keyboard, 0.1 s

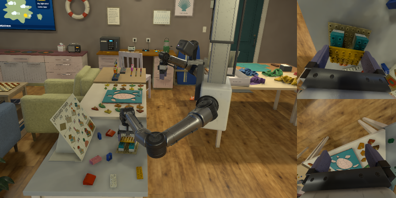R 138 540 1958, 0 100 0, -25 0 -97, 94. L -110 760 1289, 0 100 0, -100 0 10, 89. Base. Camera 832, 1 36 93, 100 -2 0

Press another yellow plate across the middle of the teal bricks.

L> a1 f1 w1 x10
